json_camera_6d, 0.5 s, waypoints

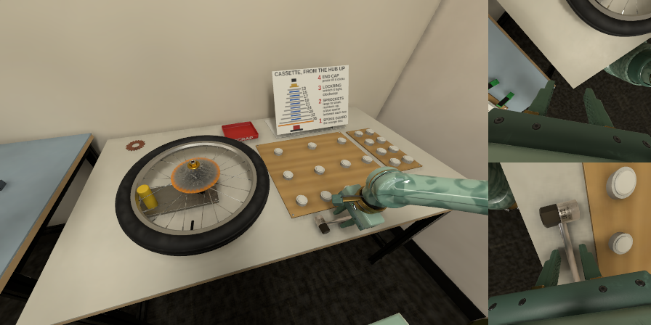R 308 177 572, -9 59 80, -24 -80 56, 32. L -466 45 301, -1 73 68, 81 41 -43, 50. Base. Head -14 43. Camera 545, 0 -73 -68
{"right": {"position": [0.308, 0.177, 0.572], "rotation": [-0.966, 0.143, -0.217, -0.242, -0.796, 0.555], "gripper": 0.032}, "left": {"position": [-0.466, 0.045, 0.301], "rotation": [0.593, -0.543, 0.595, 0.805, 0.410, -0.428], "gripper": 0.050}, "base": [0.000, 0.000, 0.000], "head": [-0.248, 0.751]}

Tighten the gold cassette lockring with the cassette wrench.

{"right": {"position": [0.307, 0.187, 0.583], "rotation": [-0.965, 0.143, -0.218, -0.243, -0.797, 0.553], "gripper": 0.024}, "left": {"position": [-0.466, 0.046, 0.300], "rotation": [0.593, -0.543, 0.594, 0.805, 0.410, -0.428], "gripper": 0.050}, "base": [0.000, 0.000, 0.000], "head": [-0.248, 0.751]}
